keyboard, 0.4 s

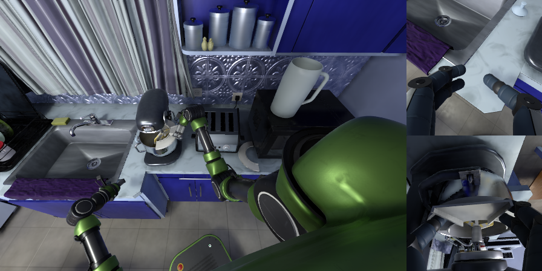R -159 656 592, -53 85 -2, 4 0 -100, 76, tips 0 -47 145, 12 47 147, -12 44 147. L -465 758 308, -35 71 61, 87 0 50, 26, tips 0 22 146, 12 -21 147, -12 -21 147. Base. Head -30 50. Camera 1793, 0 77 64, 100 0 0

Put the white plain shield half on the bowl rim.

R> d1 r2 z10 thumb 0 -1 0 middle 0 2 0
